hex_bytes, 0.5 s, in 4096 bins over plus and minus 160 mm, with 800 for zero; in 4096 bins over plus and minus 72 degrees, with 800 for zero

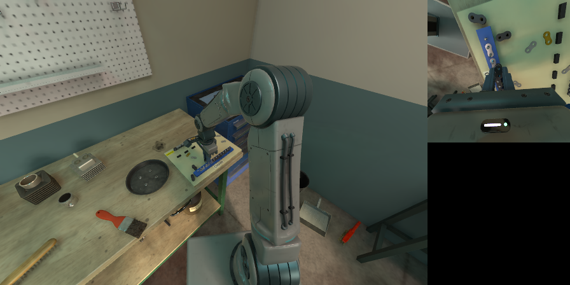R -33 577 484, 0 100 0, -55 -1 83, 14. Base. Camera 643, 0 70 72, 100 0 0

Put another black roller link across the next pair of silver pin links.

78979781E7FB805734FED800800800
